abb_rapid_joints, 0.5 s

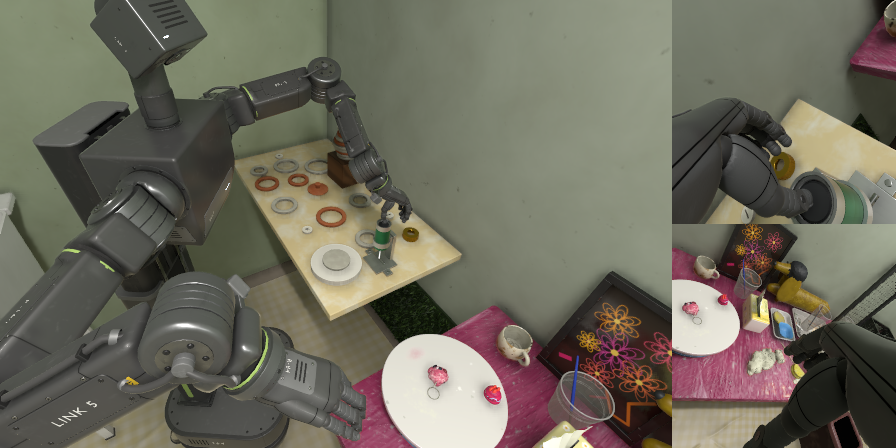R joints -60 76 87 121 86 -81 18, 383 -443 1146, 0 0 -100, 100 0 0, 81, tips 13 -10 103, 18 89 104, 3 90 105, -11 90 102, -24 88 86. L joints 104 35 -123 107 53 -64 102, 551 148 953, -1 -1 -100, -97 -26 1, 43, tips 12 -11 104, 18 -67 105, 3 -67 105, -10 -67 102, -23 -68 92. Torso joints 755. Base. Camera 411 -611 1574, -3 76 -65, 100 5 2
T_ROB_R: MoveAbsJ [-59.7,76.3,87.0,121.4,86.4,-81.1,17.9], vmax, fine, tool0;
T_ROB_R: g_MoveTo 80.6;
T_ROB_R: Set_thumb [12.5,-10.4,103.3];
T_ROB_R: Set_index [17.7,89.0,104.3];
T_ROB_R: Set_middle [3.3,89.6,105.3];
T_ROB_R: Set_ring [-10.5,89.9,102.2];
T_ROB_R: Set_little [-23.7,87.8,85.8];
T_ROB_L: MoveAbsJ [103.7,35.2,-123.5,107.1,53.1,-63.8,101.8], vmax, fine, tool0;
T_ROB_L: g_MoveTo 43.1;
T_ROB_L: Set_thumb [11.9,-11.0,104.3];
T_ROB_L: Set_index [17.8,-66.8,105.4];
T_ROB_L: Set_middle [3.0,-66.7,105.2];
T_ROB_L: Set_ring [-10.4,-67.3,102.3];
T_ROB_L: Set_little [-23.4,-68.2,92.0];
Set_torso [755.1];
Set_base [0.0,0.0,0.0];

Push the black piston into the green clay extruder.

T_ROB_R: MoveAbsJ [-59.8,76.5,86.9,121.2,86.4,-81.0,17.9], vmax, fine, tool0;
T_ROB_L: MoveAbsJ [102.5,34.0,-125.4,106.3,50.4,-62.7,104.3], vmax, fine, tool0;
T_ROB_L: g_MoveTo 41.5;
T_ROB_L: Set_thumb [13.9,-13.0,105.3];
T_ROB_L: Set_index [17.8,-66.6,105.4];
T_ROB_L: Set_middle [3.0,-67.5,105.2];
T_ROB_L: Set_ring [-10.4,-67.5,102.3];
T_ROB_L: Set_little [-23.4,-68.4,91.9];
Set_base [-0.1,0.1,0.0];
